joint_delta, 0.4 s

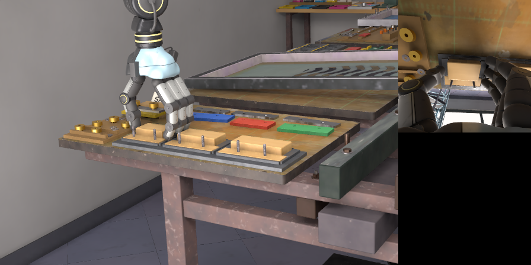R joints -24 27 -9 131 11 22 53, 517 137 37, 0 1 -100, 69 -73 0, 91, tips 0 -57 176, 30 54 178, 0 57 178, -30 55 178. Torso joints 589. Base. Camera 295 -1281 431, 21 94 -28, 97 -24 -6

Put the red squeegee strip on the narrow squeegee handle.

R494484494499495517505497t500501500i500500500m500498500r500500500 B500500500
